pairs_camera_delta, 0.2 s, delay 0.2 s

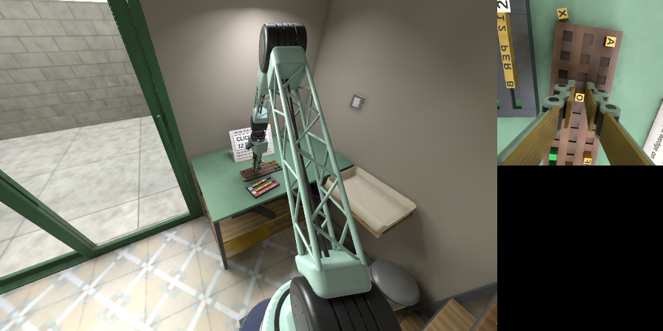R 56 17 1165, 0 77 64, -44 -57 69, 18. Base. Camera 804, 0 -77 -64

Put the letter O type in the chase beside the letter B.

position x=+0 y=-2 z=-2 rotation rx=+0.2 ry=+0.0 rz=+0.0 grip=-18 | base forward=+0 left=+0 turn_left=+0.0
